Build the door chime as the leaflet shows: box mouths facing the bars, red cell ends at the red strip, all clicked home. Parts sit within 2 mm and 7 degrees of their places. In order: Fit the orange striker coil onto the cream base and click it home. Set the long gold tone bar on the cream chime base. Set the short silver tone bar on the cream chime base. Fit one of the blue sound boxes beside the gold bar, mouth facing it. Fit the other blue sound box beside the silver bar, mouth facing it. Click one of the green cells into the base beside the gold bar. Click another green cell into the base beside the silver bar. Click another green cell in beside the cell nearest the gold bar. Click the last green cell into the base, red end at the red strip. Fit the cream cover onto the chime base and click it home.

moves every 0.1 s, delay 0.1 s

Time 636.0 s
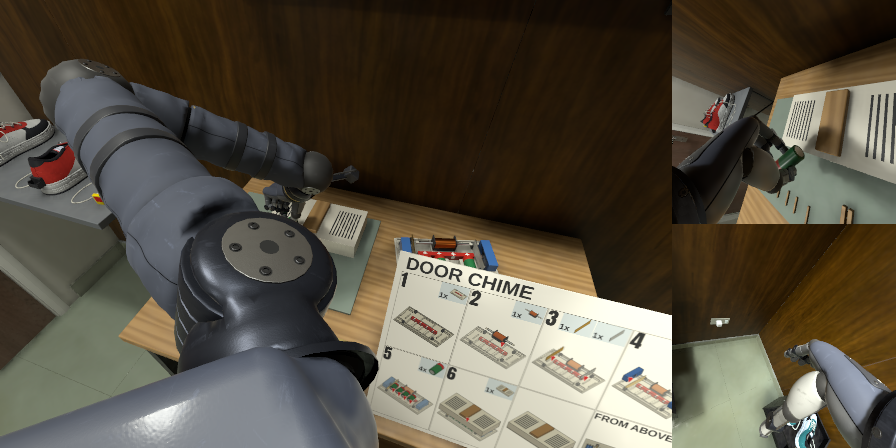C544 R657551229500600500593500535096t515488623i521606624m504606625r487607622l472604602e605546159 L476631386480598491542500409010t515471624i516437625m507455563r490458556l478458551e429542344 E569545

L555500502500533499500
R500500499 L555500499500533500500
L555500497500533500500
R500500499 L554500496500533499500
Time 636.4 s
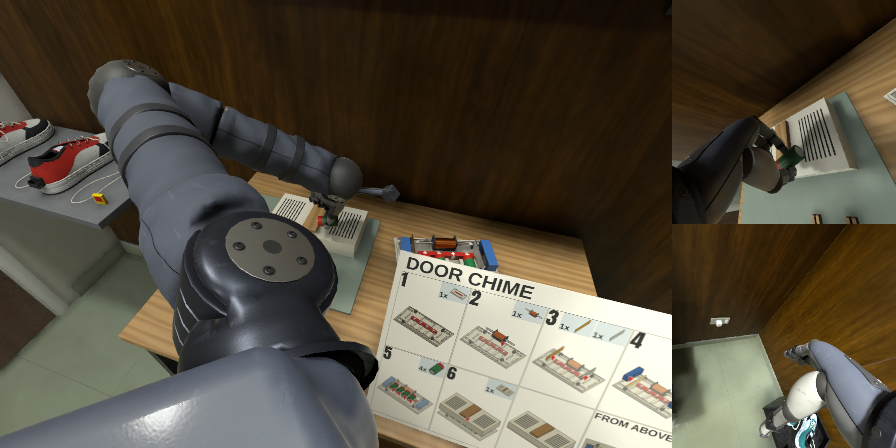C544 R657551229500600500593500535096t515488623i521606624m504606625r487607622l472604602e605546159 L503632387478598503487500401010t515471624i516437625m507455563r490458556l478458551e439545353 E569545

L554499497500533499500
L553499497500533499500
L554500495500533499500
R500500501 L553500492500533499500
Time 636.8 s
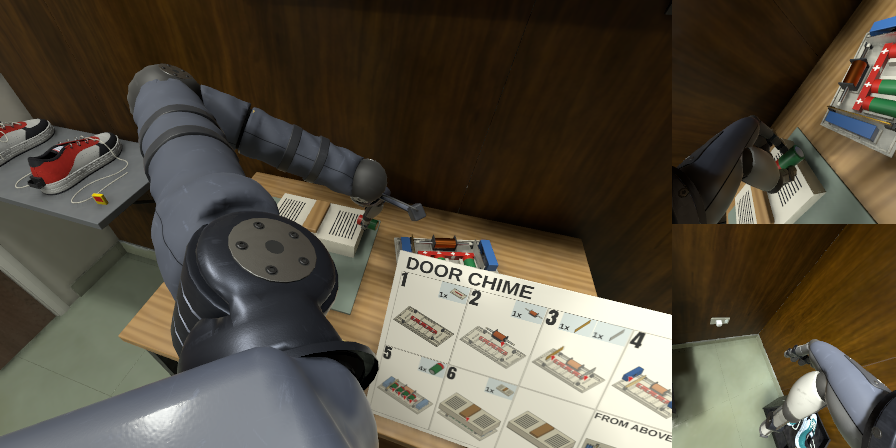C544 R657551229500600500593500535096t515488623i521606624m504606625r487607622l472604602e605546159 L527632386483598512441500419010t515471624i516437625m507455563r490458556l478458551e448548358 E569545

L553500487500533500500
L553499482500533500500
L553499478500533499500
L552500476500533499500
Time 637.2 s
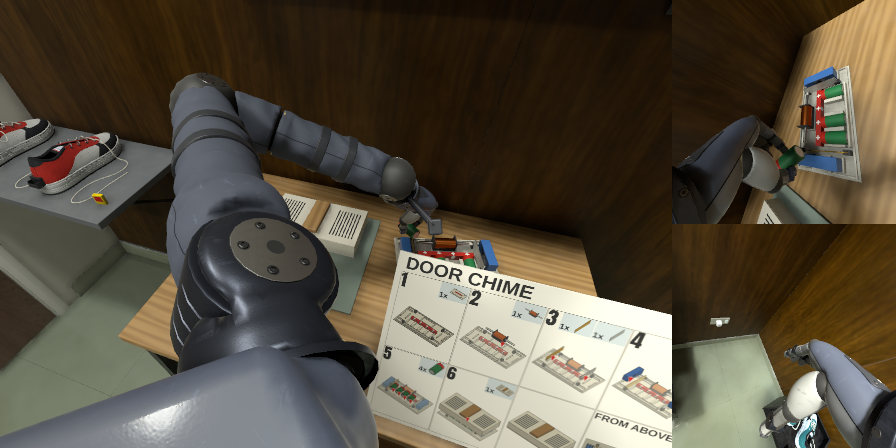C544 R657551229500600500594500535096t515488623i521606624m504606625r487607622l472604602e605546159 L547632380489598518413499452010t515471624i516437625m507455563r490458556l478458551e455552362 E569545

L552501476500533499500
L551503478499531499500
L538513484499524500500e532509507
L523523490500515500500e525507504
